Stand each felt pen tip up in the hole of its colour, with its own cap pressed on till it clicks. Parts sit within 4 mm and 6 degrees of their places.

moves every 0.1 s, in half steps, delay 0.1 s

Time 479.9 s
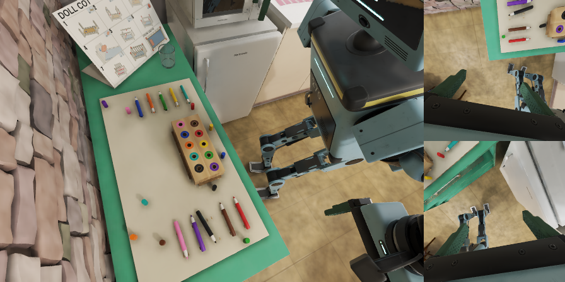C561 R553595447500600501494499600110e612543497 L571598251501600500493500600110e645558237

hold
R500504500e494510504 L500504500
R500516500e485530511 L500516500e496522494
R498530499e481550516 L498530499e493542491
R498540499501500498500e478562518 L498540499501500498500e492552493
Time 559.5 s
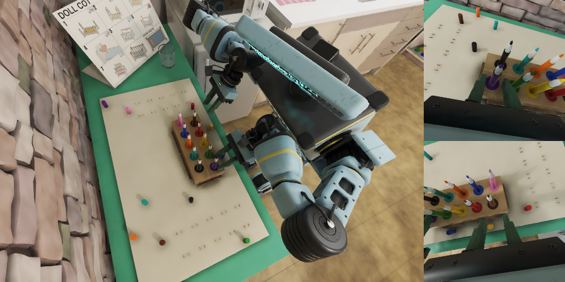C561 R511647368455587481460500592033e497605445 L520659316430565470460500592033e564607258

R503502497 L530442507501502496500
R506506487 L533430501502506491500e537456487
R510510472 L523432485503508487500e551466470
R520518451 L500446463504510483500e561490452
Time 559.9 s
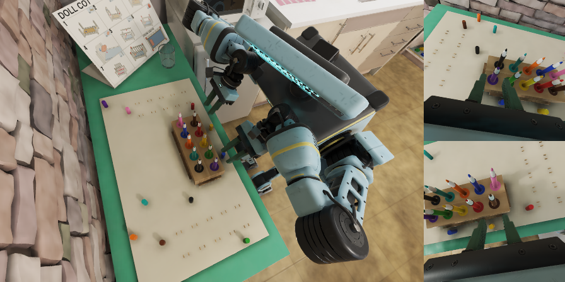C561 R511647366455587481460500592033e496605444 L526646317433569472463501593033e569600257

R531526432 L472464443505512478500
R537532413 L447484424507512477500
R542538404 L432506416507512477500
R543542403e511508378 L428528421507514477500
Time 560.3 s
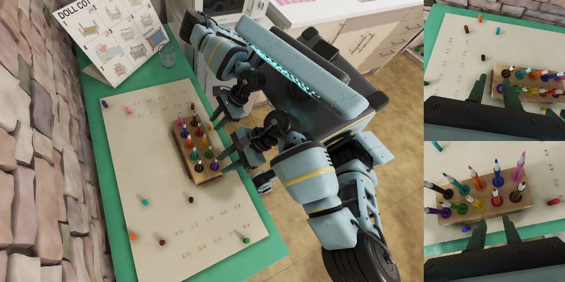C561 R517652353455587481460499592033e495604425 L521639306442579480469502595033e581603245

R540540413e518508395 L432548435505514478500
R531536432e519510419 L438570450505512478500
R522530453 L446582462506512481500
R510522472 L457582474504510485500
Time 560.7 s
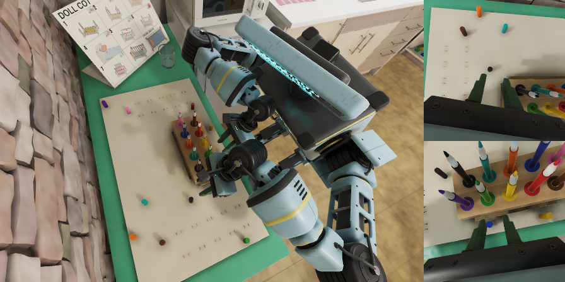C561 R526662333455587481460499592033e498606401 L505652290457590491480501598033e583613241

R505516488 L469572484502506488500e485528503
L481548492501504493500
L493524496
hold
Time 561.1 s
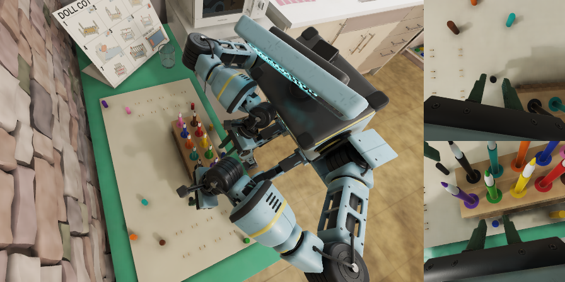C561 R527665331455587481460500592033e499609397 L499665286464593494485500599033e579619241

L500502500
R500500500
hold
R500502500 L500502500
R500508500 L502508501
R500516500 L502518501
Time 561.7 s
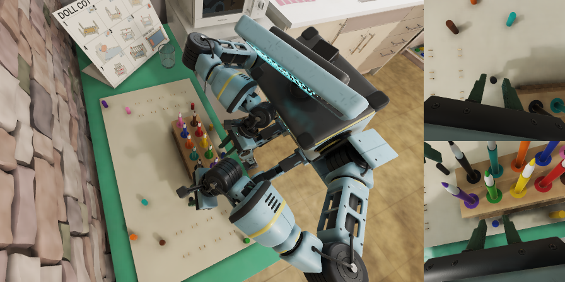C561 R527665331455587481460500592033e499609397 L499666286463593494485500599033e579620241

R498522499 L502526501
R498526499 L504530501
R500526500 L504528501
R500522500 L503524500
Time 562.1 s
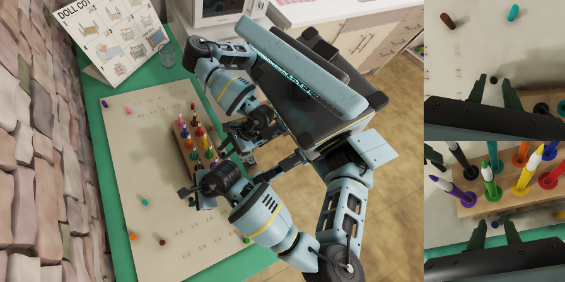C561 R527669331455587481460500592033e498611396 L499671287463593494485500599033e579623241

R500516500 L502516501
R500510500 L500510500
hold
hold
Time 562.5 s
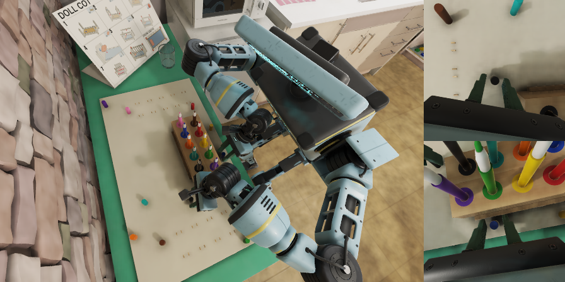C561 R527673331455587481460500592033e498614395 L500675287463593494485500599033e579625240

hold
R500500500500500500467
hold
hold
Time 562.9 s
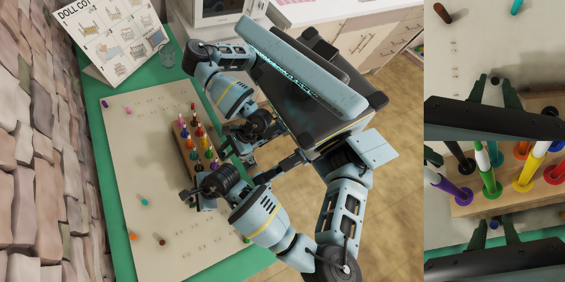C561 R527673331455587481460500592023e498614395 L500675287463593494485500599033e579625240

hold
hold
hold
hold
Re494520500
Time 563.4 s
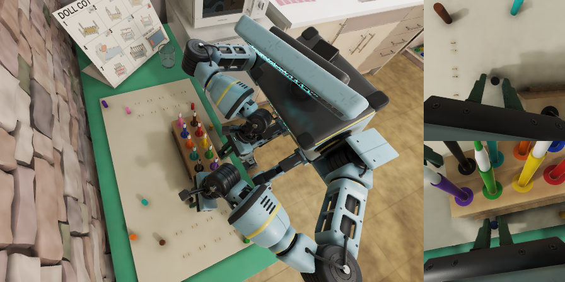C561 R527673330455587481460500592015e498614395 L500675287463593494485500599033e579625240

Re492536501 Le500498500
Re493538499
R498494499
R500486500
